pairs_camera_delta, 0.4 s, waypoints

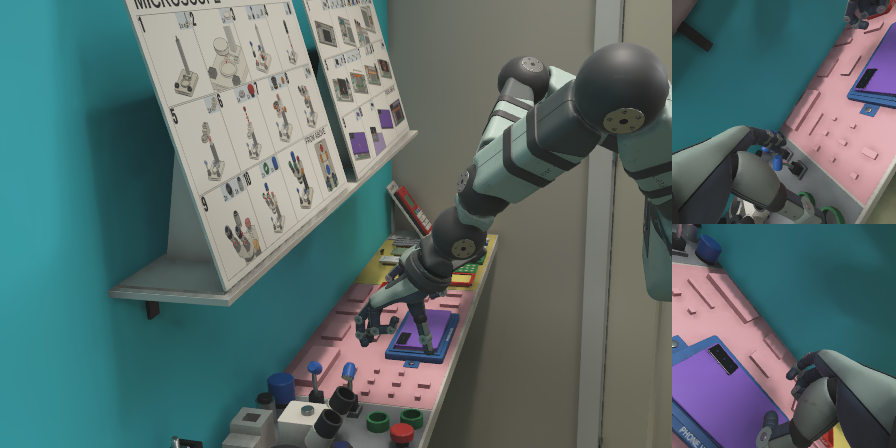R 139 129 1386, 0 95 30, -96 -8 27, 29, tips 13 11 91, 13 68 92, 5 37 62, -8 34 55. L 86 168 1128, 5 96 28, 89 9 -45, 81, tips 13 7 104, 20 -86 105, 6 -87 105, -9 -33 55. Base. Camera 591, -5 -96 -28

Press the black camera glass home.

R: position x=+52 y=-38 z=+60 rotation rx=-0.5 ry=-2.1 rz=-2.7 thumb thumb_x=+0 thumb_y=+0 thumb_z=+0 index index_x=+0 index_y=+0 index_z=+0 middle middle_x=+0 middle_y=+0 middle_z=+0 ring ring_x=+0 ring_y=+0 ring_z=-1 | L: position x=+0 y=+0 z=+0 thumb thumb_x=+0 thumb_y=+0 thumb_z=+0 index index_x=+0 index_y=+1 index_z=+0 middle middle_x=+0 middle_y=+0 middle_z=+0 ring ring_x=+0 ring_y=+0 ring_z=-1 | base forward=+0 left=+0 turn_left=+0.0
